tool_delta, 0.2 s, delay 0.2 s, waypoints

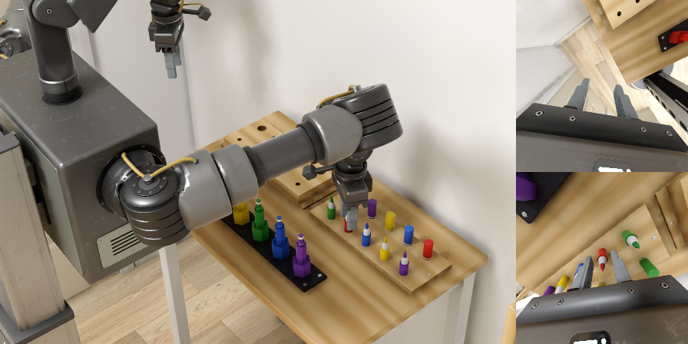R 138 1267 1372, 0 100 0, -22 0 98, 33. L -248 1085 1720, 1 100 0, -11 0 -99, 45. Base. Camera 1316, -3 64 77, 100 5 0

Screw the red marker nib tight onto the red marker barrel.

R500500513499500500478 L501500500500499500500 B500500500
